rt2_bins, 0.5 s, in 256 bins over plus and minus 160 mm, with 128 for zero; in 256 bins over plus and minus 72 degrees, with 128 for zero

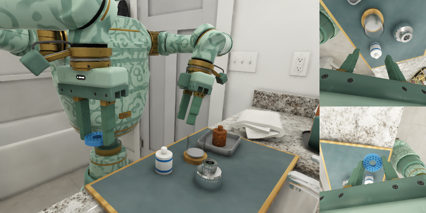R 469 -288 173, 0 0 -100, -94 -34 0, 41. L 472 -28 143, -4 -32 -95, 84 -53 14, 62. Base. Camera 781 -445 323, -67 68 -28, 71 70 1

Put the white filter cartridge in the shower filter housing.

0 128 128 128 128 128 128 182 124 78 117 154 124 105 112 128 128 128
